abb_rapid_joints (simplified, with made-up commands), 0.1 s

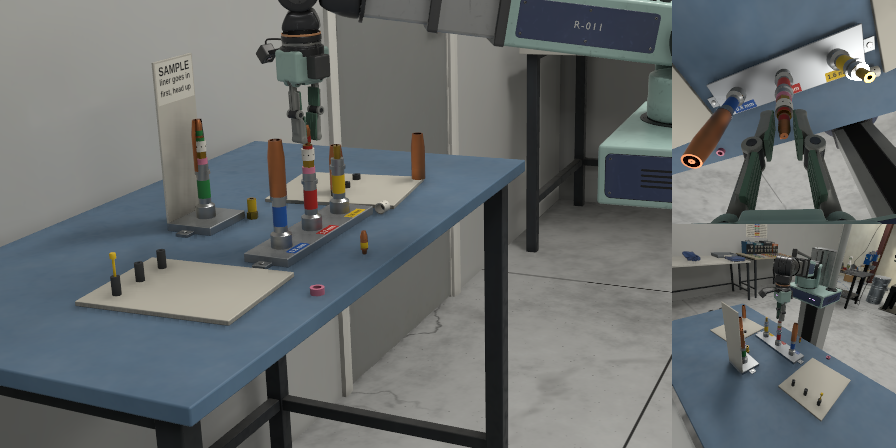R joints -26 100 83 83 0 -100 -135, 607 267 1017, 0 0 -100, -34 -94 0, 19. Torso joints 651. Camera -205 1782 1388, 43 -85 -29, -90 -44 -5
MoveAbsJ [-25.7,99.5,83.0,83.0,-0.2,-99.6,-134.8], v10, fine, tool0;
g_MoveTo 18.6;
Set_torso [651.3];

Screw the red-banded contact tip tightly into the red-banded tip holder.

MoveAbsJ [-25.7,99.5,82.8,82.8,-0.2,-99.5,-165.3], v10, fine, tool0;
